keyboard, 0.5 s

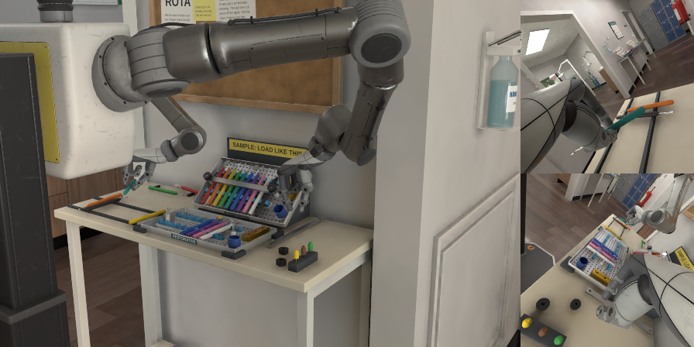R 76 430 1345, 0 100 0, -80 0 60, 6, tips 16 33 134, 18 62 135, 7 48 68, -11 46 60. L -387 458 1667, -45 89 3, 89 45 2, 0, tips 17 -38 134, 17 -61 135, 7 -48 68, -11 -46 60. Camera 545, 0 25 97, 100 1 0

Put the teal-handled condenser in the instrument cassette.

R> x1 L> d64 f1 s54 k1 q47
